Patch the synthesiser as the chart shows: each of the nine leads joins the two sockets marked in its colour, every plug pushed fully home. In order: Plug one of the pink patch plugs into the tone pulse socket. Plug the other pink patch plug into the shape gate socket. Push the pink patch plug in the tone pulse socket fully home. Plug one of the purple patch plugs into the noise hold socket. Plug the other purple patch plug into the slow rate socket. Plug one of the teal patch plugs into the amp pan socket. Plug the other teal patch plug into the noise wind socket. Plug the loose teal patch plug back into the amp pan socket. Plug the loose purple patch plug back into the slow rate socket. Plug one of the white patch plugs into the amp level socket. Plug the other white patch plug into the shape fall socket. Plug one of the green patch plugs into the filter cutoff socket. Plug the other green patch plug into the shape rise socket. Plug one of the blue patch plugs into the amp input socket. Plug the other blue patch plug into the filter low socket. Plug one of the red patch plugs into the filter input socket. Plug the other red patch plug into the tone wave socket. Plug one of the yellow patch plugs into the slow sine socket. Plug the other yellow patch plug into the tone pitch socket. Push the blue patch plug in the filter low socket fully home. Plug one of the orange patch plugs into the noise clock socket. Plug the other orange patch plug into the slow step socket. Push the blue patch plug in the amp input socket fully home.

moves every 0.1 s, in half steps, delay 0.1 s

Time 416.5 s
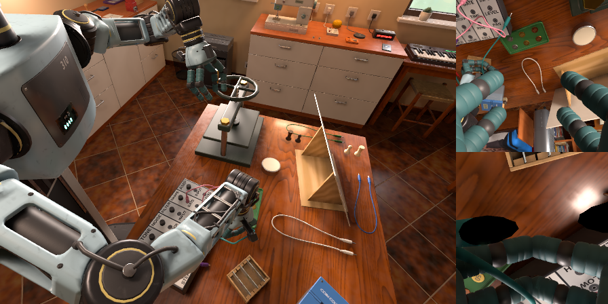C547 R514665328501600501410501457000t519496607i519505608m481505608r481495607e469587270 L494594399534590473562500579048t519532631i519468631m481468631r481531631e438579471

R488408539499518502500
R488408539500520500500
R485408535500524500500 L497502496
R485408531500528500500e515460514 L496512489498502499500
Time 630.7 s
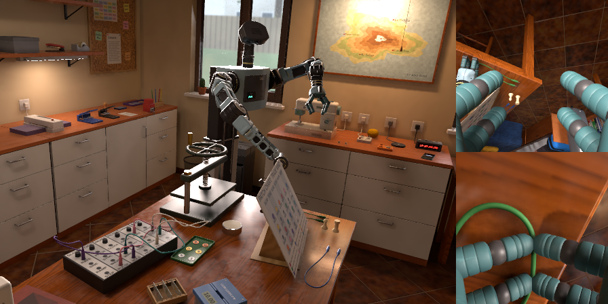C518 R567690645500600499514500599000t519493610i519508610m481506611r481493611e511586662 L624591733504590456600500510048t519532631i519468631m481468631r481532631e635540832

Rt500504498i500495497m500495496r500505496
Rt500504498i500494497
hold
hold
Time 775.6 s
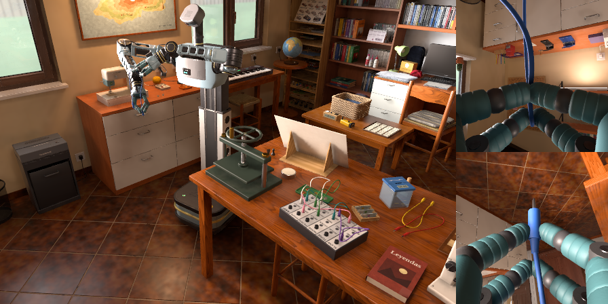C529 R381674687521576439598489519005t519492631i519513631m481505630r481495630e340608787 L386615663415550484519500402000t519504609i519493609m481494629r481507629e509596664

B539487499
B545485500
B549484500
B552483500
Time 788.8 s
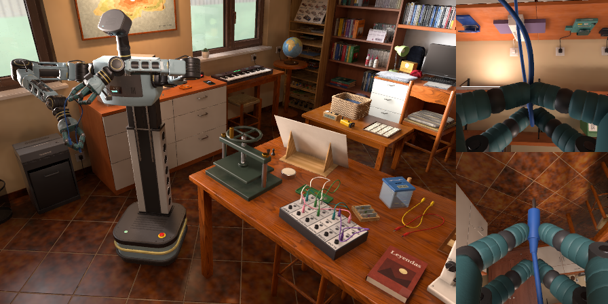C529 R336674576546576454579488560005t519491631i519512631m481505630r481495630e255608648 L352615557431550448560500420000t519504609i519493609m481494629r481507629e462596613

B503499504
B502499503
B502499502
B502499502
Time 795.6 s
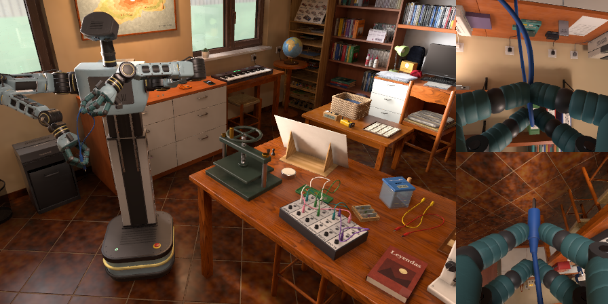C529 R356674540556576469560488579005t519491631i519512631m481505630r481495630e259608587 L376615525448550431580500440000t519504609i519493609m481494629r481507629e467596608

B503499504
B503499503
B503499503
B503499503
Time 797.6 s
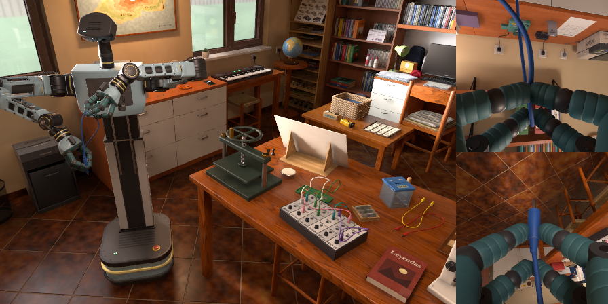C529 R362674532558576472555488583005t519491631i519512631m481505630r481495630e261608574 L383615519452550428583500444000t519504609i519493609m481494629r481507629e468596607

B509496512
B510496512
B510496512
B510496512
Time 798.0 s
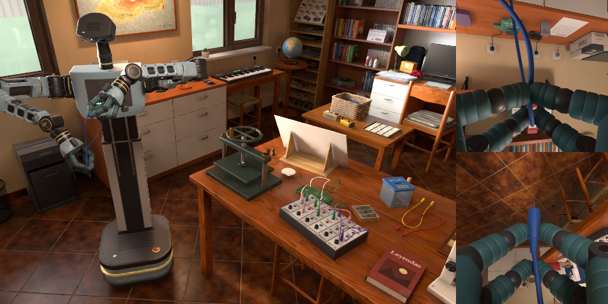C529 R365674528559576474552488585005t519491631i519512631m481505630r481495630e264608567 L387615516454550426585500447000t519504609i519493609m481494629r481507629e469596607

B510496512
B509496512
B508497511
B508497510
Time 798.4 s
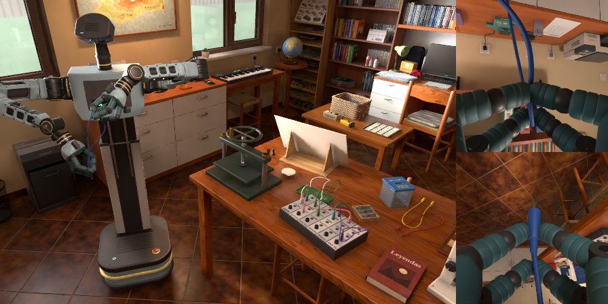C529 R369674524560576476549488586005t519491631i519512631m481505630r481495630e266608559 L391616513457550425587500450000t519504609i519493609m481494629r481507629e470596607

B508497509
B506497507
B505498506
B504499505
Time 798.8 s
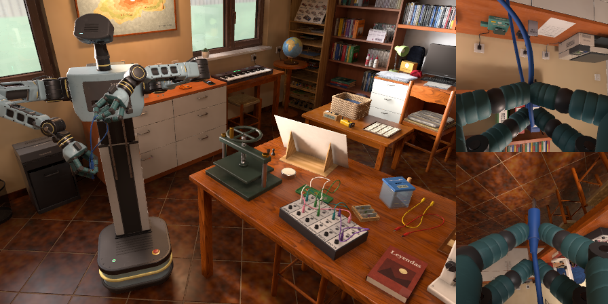C529 R372674521560576478547488587005t519491631i519512631m481505630r481495630e268608553 L394616510459550424588500452000t519504609i519493609m481494629r481507629e471596606

B503499504
hold
hold
hold
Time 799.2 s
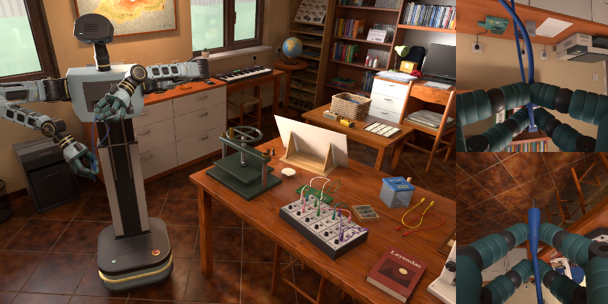C529 R373674521561576478546488588005t519491631i519512631m481505630r481495630e269608551 L395615510459550423588500453000t519504609i519493609m481494629r481507629e471596606

hold
B501500501
B502499502
B502499503
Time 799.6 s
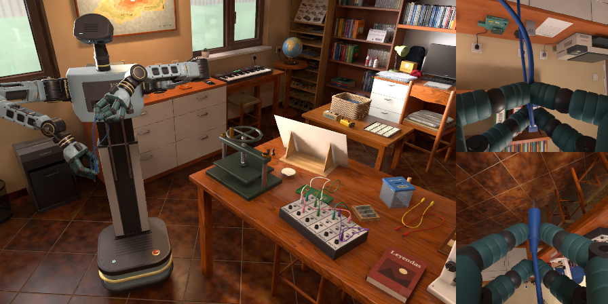C529 R373674521561576478546488588005t519491631i519512631m481505630r481495630e269608551 L395615510460550423588500453000t519504609i519493609m481494629r481507629e471596606

B502499503
B503499503
Rt500516492 B503499503
B503499504
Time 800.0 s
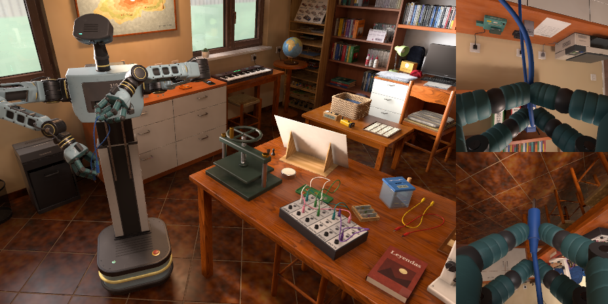C529 R374674520561576479545488588005t519491631i519512631m481505630r481495630e270608549 L396615509460550423589500454000t519504609i519493609m481494629r481507629e471596606

B503499504
B504499504
B504498504
B504498505
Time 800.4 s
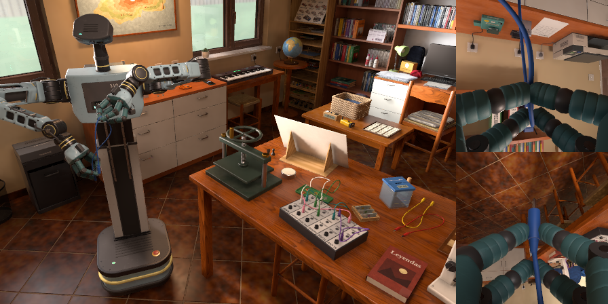C529 R375674518561576479544488589005t519491631i519512631m481505630r481495630e271608547 L398615508461550423589500455000t519504609i519493609m481494629r481507629e472596606

B504498506
B504498506
B504498506
B505498506
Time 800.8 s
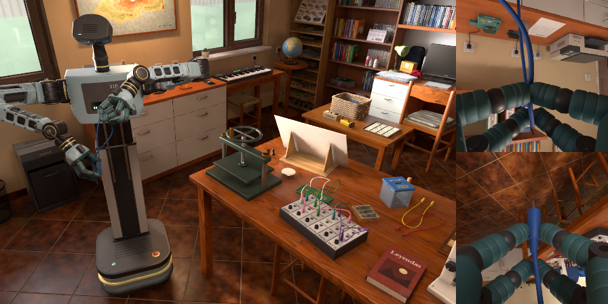C529 R377674517561576480543488590005t519491631i519512631m481505630r481495630e272608543 L400615507462550422590500457000t519504609i519493609m481494629r481507629e472596606

B505498506
B505498506
B505498506
B505498506
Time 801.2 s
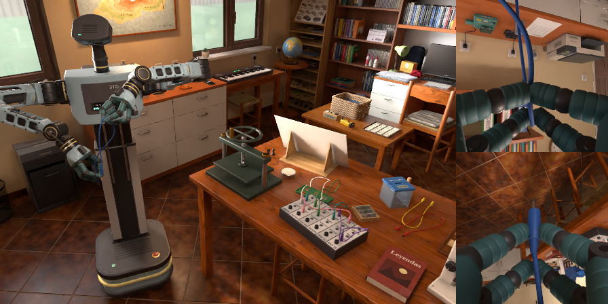C529 R379674515562576482541488590005t519491631i519512631m481505630r481495630e274608540 L402615505464550421591500458000t519504609i519493609m481494629r481507629e472596606

B505498506
B505498507
B506498507
B506498506
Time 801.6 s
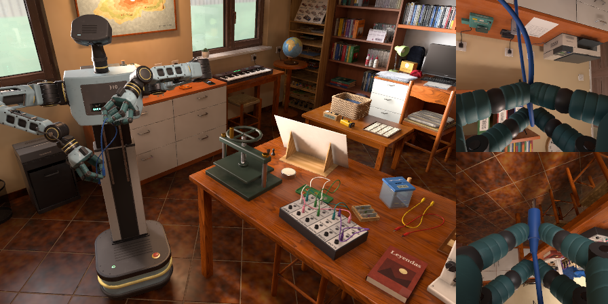C529 R381674513562576483539488591005t519491631i519512631m481505630r481495630e275608536 L404615504465550421592500460000t519504609i519493609m481494629r481507629e473596606

B505498506
B505498506
B505498506
B505498506
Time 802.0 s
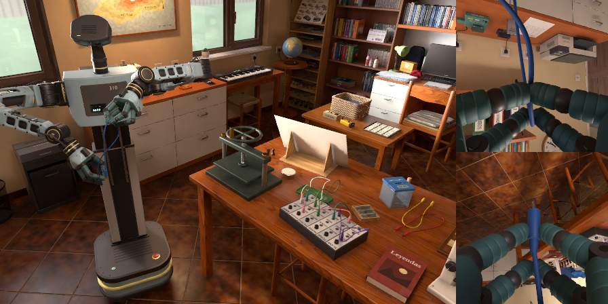C529 R384674511562576484538488592005t519491631i519512631m481505630r481495630e277608532 L407615502467550420592500462000t519504609i519493609m481494629r481507629e473596605

B504498506
B504498506
B504499505
B504499505
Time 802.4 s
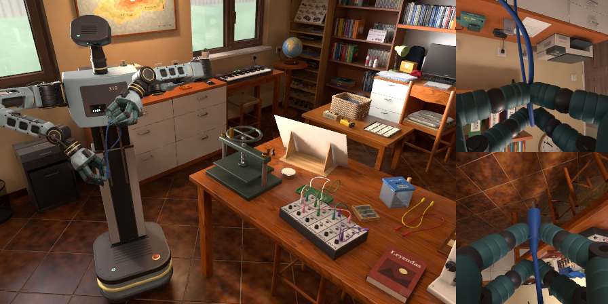C529 R386674509563576485536488593005t519491631i519512631m481505630r481495630e279608528 L409615501468550419593500463000t519504609i519493609m481494629r481507629e474596605

B504499505
B504498504
B503498504
B503499504
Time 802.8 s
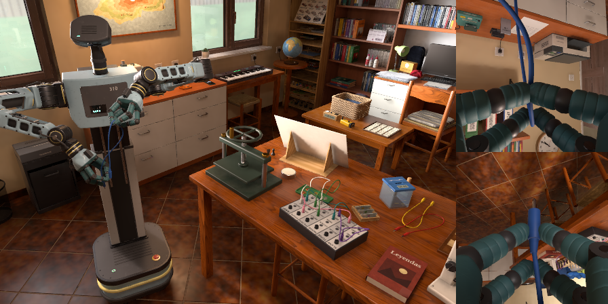C529 R387674508563576486535488593005t519491631i519512631m481505630r481495630e280608526 L411615500469550419594500465000t519504609i519493609m481494629r481507629e474596605

B503499503
B503499503
hold
B501499502
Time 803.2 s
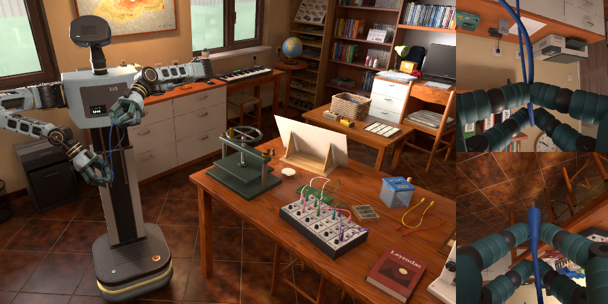C529 R389674507563576486534488593005t519491631i519512631m481505630r481495630e281608523 L412615500470550419594500466000t519504609i519493609m481494629r481507629e475596605

B501499502
hold
B501500501
hold
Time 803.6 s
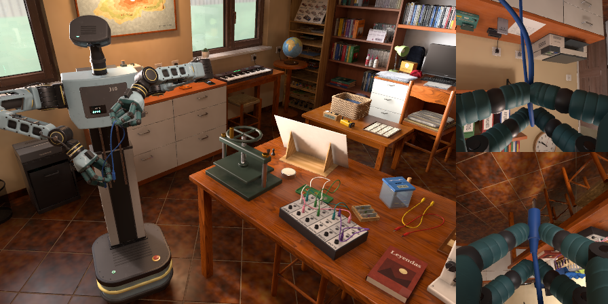C529 R389674507563576487534488593005t519491631i519512631m481505630r481495630e282608523 L412615499470550419594500466000t519504609i519493609m481494629r481507629e475596605

hold
B501500501
B503499503
B504498505
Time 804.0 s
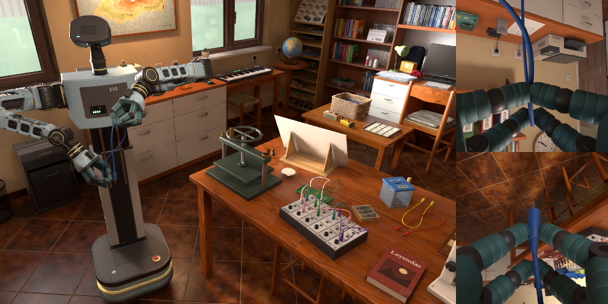C529 R390674507563576487533488594005t519491631i519512631m481505630r481495630e282608522 L413615499471550418594500466000t519504609i519493609m481494629r481507629e475596605

B505498507
B506498508
B507497509
B508497509
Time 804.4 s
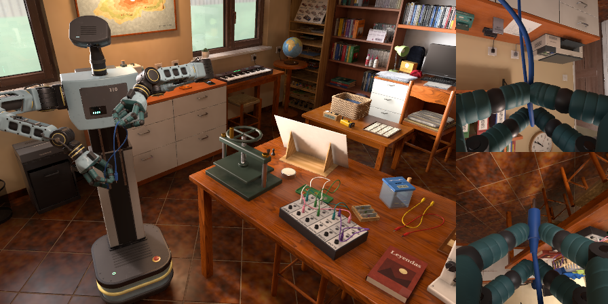C529 R392674505563576488531488594005t519491631i519512631m481505630r481495630e284608519 L416616498472550418595500468000t519504609i519493609m481494629r481507629e475596605

B509496510
B509496511
B510496512
B510497513
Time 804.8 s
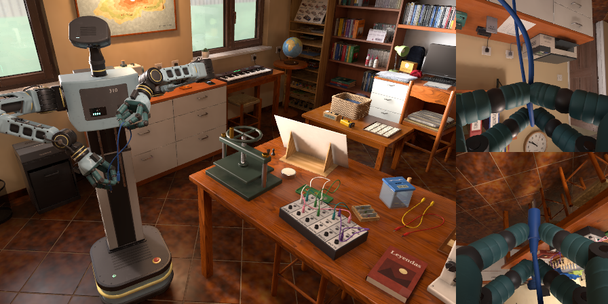C529 R396674502564576490528488595005t519491631i519512631m481505630r481495630e288608512 L420615496475550417596500471000t519504609i519493609m481494629r481507629e476596605

B510496513
B510496512
B510496511
B509497511
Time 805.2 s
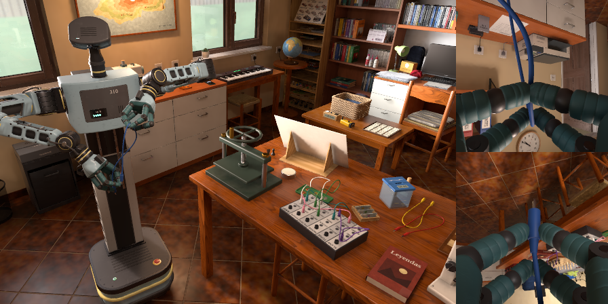C529 R401674499564576493525488596005t519491631i519512631m481505630r481495630e292608505 L425615494478550416597500475000t519504609i519493609m481494629r481507629e477596605

B508497511
B507497510
B507497508
B506497507
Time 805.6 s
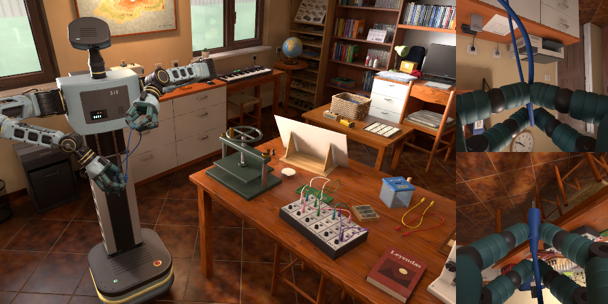C529 R405674497564576495522488597005t519491631i519512631m481505630r481495630e296608500 L429615492481550416597500478000t519504609i519493609m481494629r481507629e478596605

B505498506
B503499504
B502499502
hold
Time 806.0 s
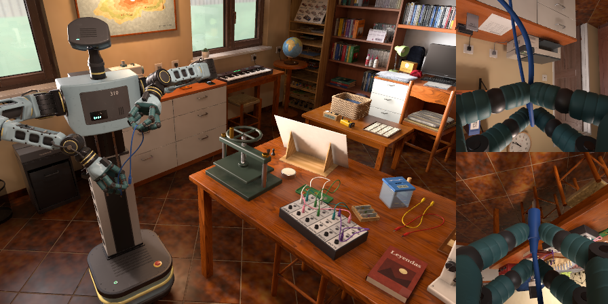C529 R407674495564576496521488597005t519491631i519512631m481505630r481495630e299608496 L431616491482550415598500479000t519504609i519493609m481494629r481507629e478596605

B500500501
hold
B501500501
B502500502
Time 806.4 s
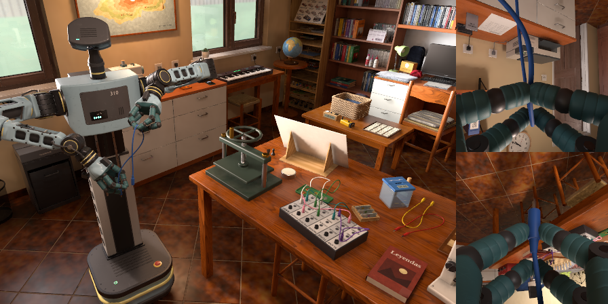C529 R407674495564576496520488597005t519491631i519512631m481505630r481495630e299608496 L431615491482550415598500479000t519504609i519493609m481494629r481507629e478596605

B502499502
B502499502
B502499503
B502499503
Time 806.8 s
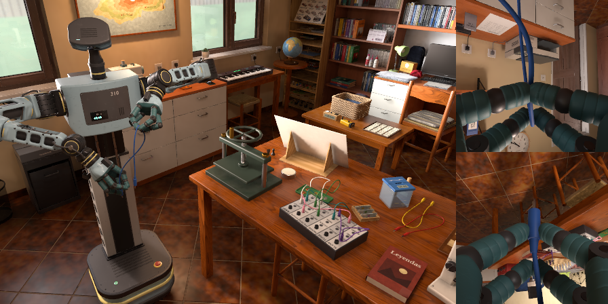C529 R408674495564576496520488597005t519491631i519512631m481505630r481495630e300608495 L433616491483550415598500480000t519504609i519493609m481494629r481507629e478596605

B503499503
B503499504
B503499505
B504498505
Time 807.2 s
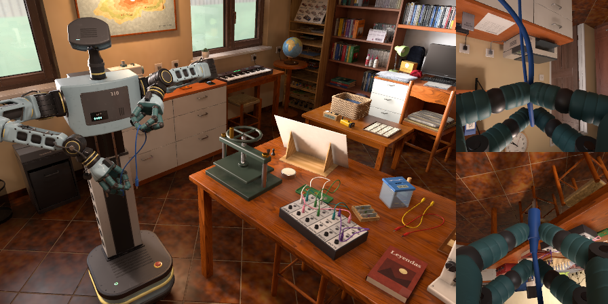C529 R410674494564576497519488598005t519491631i519512631m481505630r481495630e301608493 L434615490484550415598500481000t519504609i519493609m481494629r481507629e479596605

B504498504
B504498505
B504498505
B505498506
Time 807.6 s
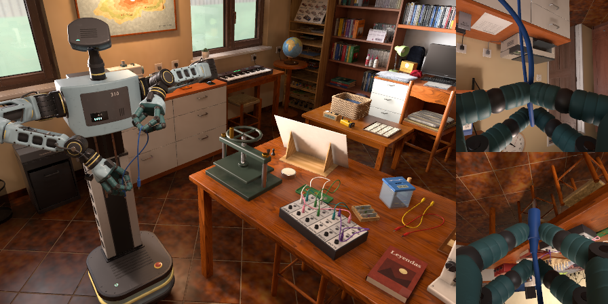C529 R412674493564576498517488598005t519491631i519512631m481505630r481495630e303608491 L436615490485550415598500483000t519504609i519493609m481494629r481507629e479596605

B505499506
B505499506
B505498506
B505497506
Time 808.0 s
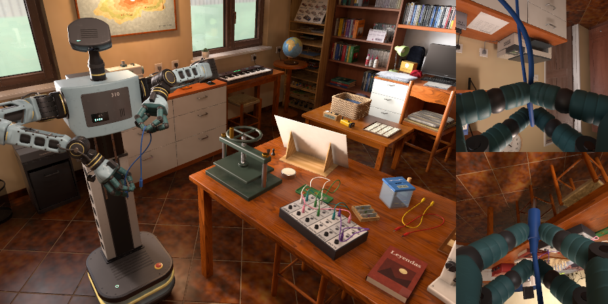C529 R414674492564576499516488598005t519491631i519512631m481505630r481495630e306608488 L439615489486550414599500484000t519504609i519493609m481494629r481507629e480596605

B505498506
B505498506
B505498507
B505498507
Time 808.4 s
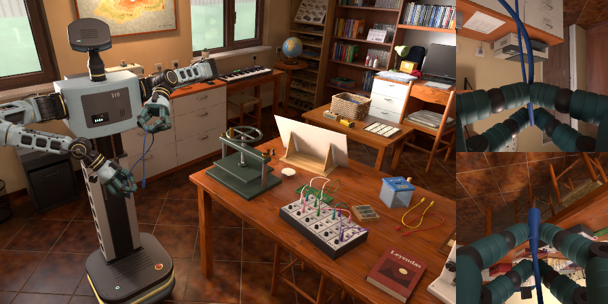C529 R416674491565576500514488598005t519491631i519512631m481505630r481495630e308608484 L441615488488550414599500486000t519504609i519493609m481494629r481507629e480596604

B505498506
B505498506
B505498506
B505498506
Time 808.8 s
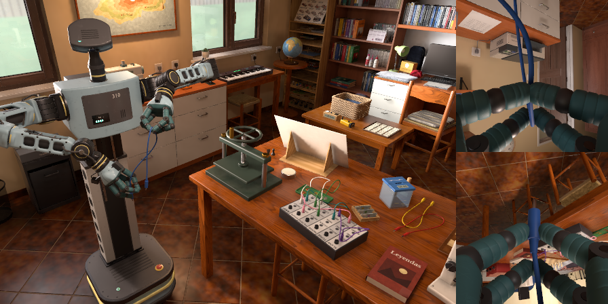C529 R419674490565576501512488599005t519491631i519512631m481505630r481495630e311608481 L444615487489550414599500488000t519504609i519493609m481494629r481507629e481596605

B505498506
B505498506
Ri500477488 B505498506
B504498506
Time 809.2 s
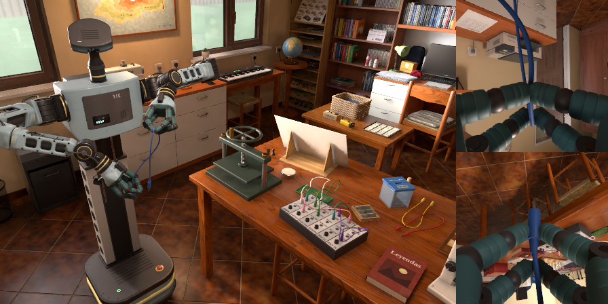C529 R422674488564576502510488599005t519491631i519512631m481505630r481495630e314608478 L446615487491550414599500490000t519504609i519493609m481494629r481507629e481596605

B504498505
B504499505
B504499505
B504499504
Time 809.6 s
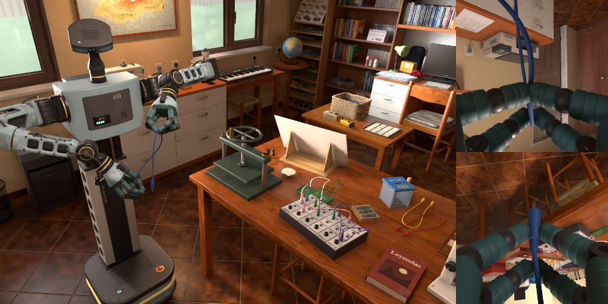C529 R424674488564576503509488599005t519491631i519512631m481505630r481495630e316608476 L449615486492550414600500491000t519504609i519493609m481494629r481507629e481596605

B503498504
B503499503
B502499503
B502499503
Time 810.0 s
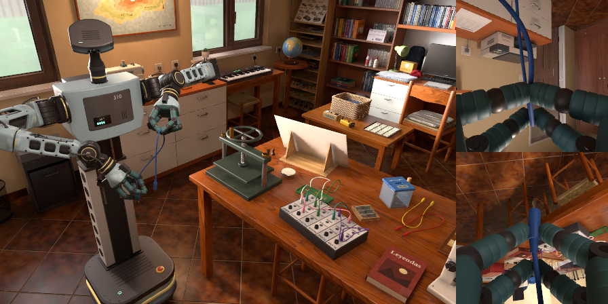C529 R426674487564576504508488599005t519491631i519512631m481505630r481495630e318608474 L450615486493550414600500492000t519504609i519493609m481494629r481507629e482596605

B502499503
hold
B501500501
hold
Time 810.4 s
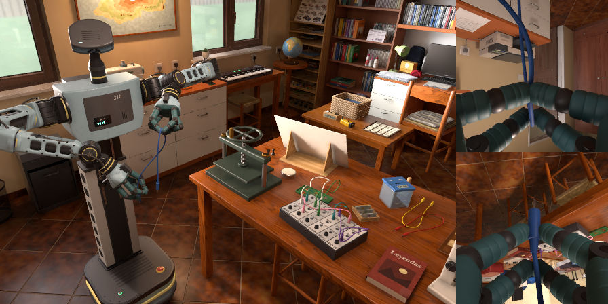C529 R427674487564576504507488599005t519491631i519512631m481505630r481495630e319608473 L451615486494550414600500493000t519504609i519493609m481494629r481507629e482596605

B501499501
hold
B501500501
B502500502
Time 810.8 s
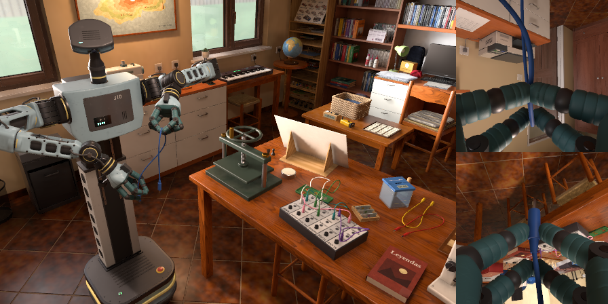C529 R427674486564576505507488599005t519491631i519512631m481505630r481495630e320608472 L451615486494550414600500493000t519504609i519493609m481494629r481507629e482596605

B503499504
B504498506
B505498507
B507497508
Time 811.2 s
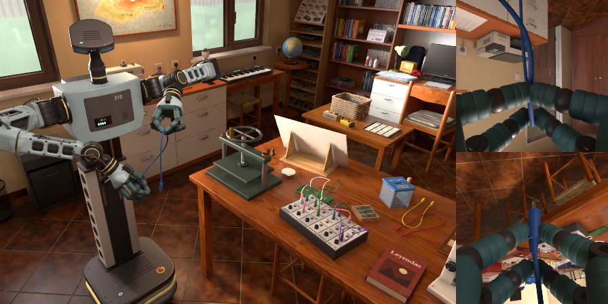C529 R429674486564576505505488599005t519491631i519512631m481505630r481495630e321608470 L454615486495550413600500495000t519504609i519493609m481494629r481507629e482596605

B508497509
B508497510
B509496511
B510496512
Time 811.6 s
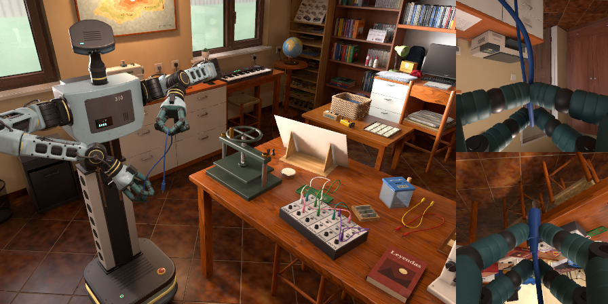C529 R433674484564576507503488599005t519491631i519512631m481505630r481495630e326608466 L458616485498550413600500497000t519504609i519493609m481494629r481507629e483596605

B510496512
B510496512
B510496512
B509496512
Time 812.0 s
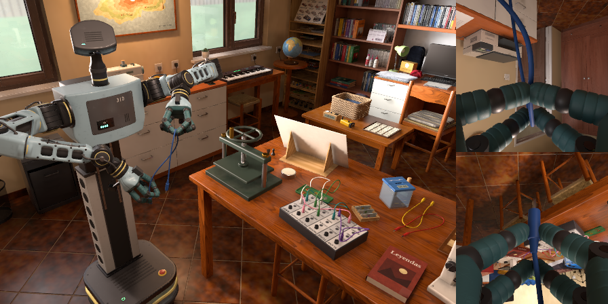C529 R438674483564576510499488599005t519491631i519512631m481505630r481495630e332608461 L463615484501550413600500501000t519504609i519493609m481494629r481507629e484596605

B509496512
B509497511
B508497510
B507497509
